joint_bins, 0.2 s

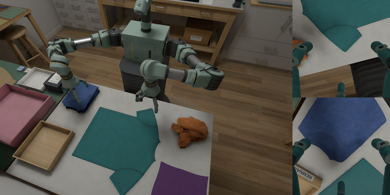R joints 92 55 -75 106 145 -134 -1, 465 -309 122, 0 0 -100, -21 98 0, 132, tips 0 -74 147, 64 37 147, -64 37 147. L joints 106 36 -83 113 -115 124 -43, 424 146 175, 0 0 -100, 21 -98 0, 127, tips 0 73 147, 62 -36 148, -62 -36 148. Torso joints 261. Base. Camera 885 267 863, -56 -17 -81, -29 96 0

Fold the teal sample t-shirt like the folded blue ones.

126 124 130 130 129 127 118 225 128 130 128 126 127 129 130 127 129 124 127 129 131 125 128 147 223 128 125 129 126 129 128 130 129 128 128 128 128 128
